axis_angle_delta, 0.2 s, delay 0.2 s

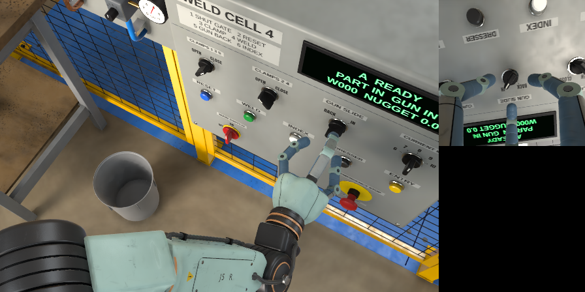R 500 -227 1195, 99 2 -13, 7 77 64, 56, tips 0 -36 147, 31 18 146, -31 18 146. Camera 138 -265 1941, 34 25 -91, 50 -86 -5

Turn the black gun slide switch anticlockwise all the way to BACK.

position: 1.7 0.0 -0.3; rotation: -0.01 -1.00 0.01 3.8; gripper: 2.7; thumb: 0.0 1.7 0.0; index: -1.4 -0.8 0.0; middle: 1.4 -0.8 0.0
